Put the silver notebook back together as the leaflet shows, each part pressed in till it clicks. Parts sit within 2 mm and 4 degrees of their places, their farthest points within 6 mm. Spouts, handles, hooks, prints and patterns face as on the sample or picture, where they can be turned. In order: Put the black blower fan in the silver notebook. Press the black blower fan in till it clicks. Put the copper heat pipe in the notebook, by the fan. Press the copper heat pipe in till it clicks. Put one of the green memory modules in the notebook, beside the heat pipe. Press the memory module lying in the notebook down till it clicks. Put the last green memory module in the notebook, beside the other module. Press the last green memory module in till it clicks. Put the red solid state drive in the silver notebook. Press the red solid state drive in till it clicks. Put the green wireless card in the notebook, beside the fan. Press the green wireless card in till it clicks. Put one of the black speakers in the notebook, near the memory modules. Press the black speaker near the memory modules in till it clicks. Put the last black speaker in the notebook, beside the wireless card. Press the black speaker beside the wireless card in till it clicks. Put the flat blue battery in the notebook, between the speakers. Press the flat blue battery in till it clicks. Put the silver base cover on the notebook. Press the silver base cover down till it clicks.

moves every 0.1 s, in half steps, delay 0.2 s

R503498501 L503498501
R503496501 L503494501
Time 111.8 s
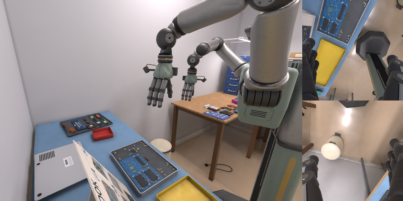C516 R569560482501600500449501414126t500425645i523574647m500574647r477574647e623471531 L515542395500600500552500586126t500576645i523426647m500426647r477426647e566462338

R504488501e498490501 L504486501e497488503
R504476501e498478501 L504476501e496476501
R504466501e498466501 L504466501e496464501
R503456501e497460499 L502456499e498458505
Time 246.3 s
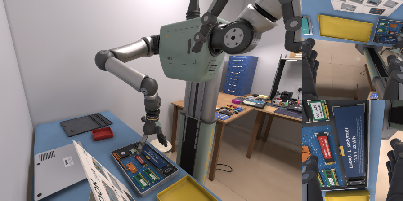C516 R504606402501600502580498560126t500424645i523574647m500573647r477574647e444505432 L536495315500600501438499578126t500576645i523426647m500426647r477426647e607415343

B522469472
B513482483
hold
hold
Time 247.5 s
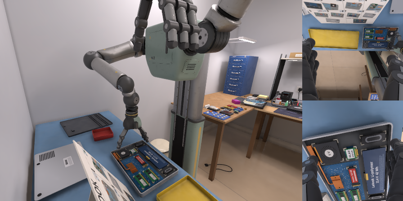C516 R481606413502600501585497552126t500424645i523574647m500573647r477574647e425505449 L504495324501600500445500584126t500576645i523426647m500426647r477426647e578414344

hold
R495500504 L493498505501500502500
L493500505501502504500
L498502501503504508500e512506498
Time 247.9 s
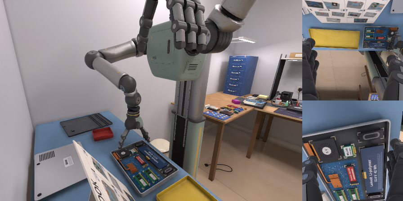C516 R483606412502600502585498553126t500424645i523574647m500573647r477574647e425505448 L506495323500600501445500584126t500576645i523426647m500426647r477426647e579415344

L501502497504506511500
L499502498507508514500e526514495
L495504498509508518500e530516494
L489504500508510523500e535522492
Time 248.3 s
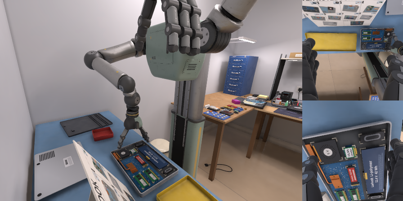C516 R482606413502600502585498552126t500424645i523574647m500573647r477574647e425505449 L504496323493600504448494585126t500576645i523426647m500426647r477426647e582416343

L485506501509514525500e541530490
L482506504511516530500e545536488
L479502507512516534500e548542487
L476498511511518536500e547550483
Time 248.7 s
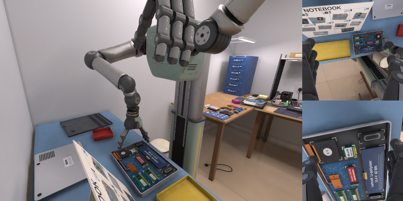C516 R482606413502600502585498552126t500424645i523574647m500573647r477574647e425505449 L501497322477597512459479589126t500576645i523426647m500426647r477426647e590421342

L469496515510520541500e546556481
L463492522510522547500e543562483
L458486530512526551500e539570480
L455478535511526554500e532578476
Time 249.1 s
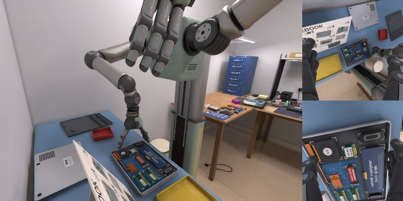C516 R482606412502600502585498552126t500424645i523574647m500573647r477574647e425505449 L494497325452584525481462590126t500576645i523426647m500426647r477426647e601432339

L453474546511528555500e523584470
L460482561517530549500
L475506573527530533500e493596458
L491538577533526509500e478598457
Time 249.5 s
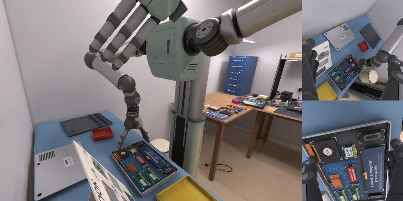C516 R482606412502600501585498552126t500424645i523574647m500573647r477574647e425505449 L484492333431557545517453587126t500576645i523426647m500426647r477426647e609448334

L498558571539520490500e470596458
L492558560542512481500e461598461
L474548545539502478500e454594465
L457536541534496477500e446582468
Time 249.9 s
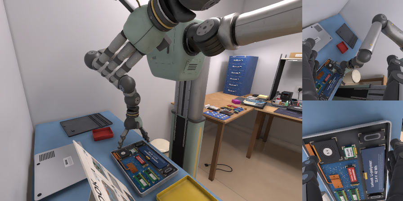C516 R482606412502600502585498552126t500424645i523574647m500573647r477574647e425505449 L481500349438538569533433566126t500576645i523426647m500426647r477426647e606469325

L446532545530496477500e435572472
L440526551524500477500e422558472
L439528562520504474500e412546474
L440528570516506473500e407530476
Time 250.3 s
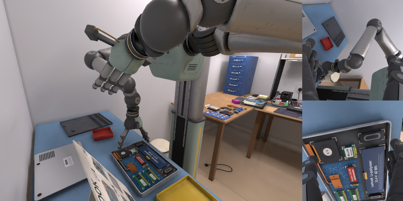C516 R482606412502600502585498552126t500424645i523574647m500573647r477574647e425505449 L471509358443530577519414547126t500576645i523426647m500426647r477426647e594487318

L444528575511506471500e403516479
L452528579504508469500e399508485
L457530581497508467500e394496489
L462534579492508467500e396482494
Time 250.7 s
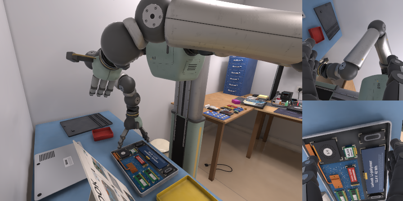C516 R482606412502600502585498552126t500424645i523574647m500573647r477574647e425505449 L459515374454532583501407536126t500576645i523426647m500426647r477426647e574494313

L467538575488508466500e398464500
L475538566482506468500e402458505
L481540555477504470500e408452511
L488544543473500471500e415444513
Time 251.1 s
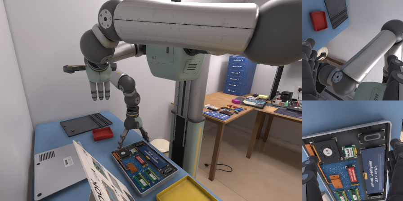C516 R482606412502600502585498552126t500424645i523574647m500573647r477574647e425505449 L451524390470547583480412543126t500576645i523426647m500426647r477426647e551490312

L490544531469498473500e420436520
L493542517466498476500e425436527
L493540505465496479500e432434530
L495538491464494481500e440430534
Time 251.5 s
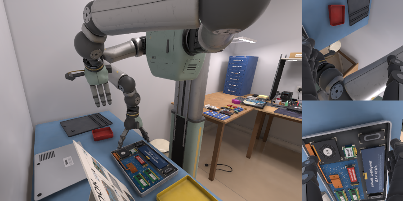C516 R482606412502600502585498552126t500424645i523574647m500573647r477574647e425505448 L448535398483568571463429559126t500576645i523426647m500426647r477426647e533478315

L496534482462492484500e447434536
L495526474464490487500e454438538
L495520468467490491500e462442537
L497516463468490492500e468446537
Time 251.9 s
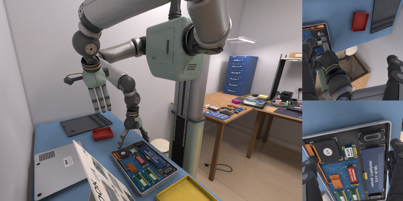C516 R482606412502600502585498552126t500424645i523574647m500573647r477574647e425505448 L447543394491587549451453574126t500576645i523426647m500426647r477426647e520464322

L496510459468490494500e472452535
L494504460471490496500e477460531
L495502463475490496500e481462530
L498500469480492498500e485466529
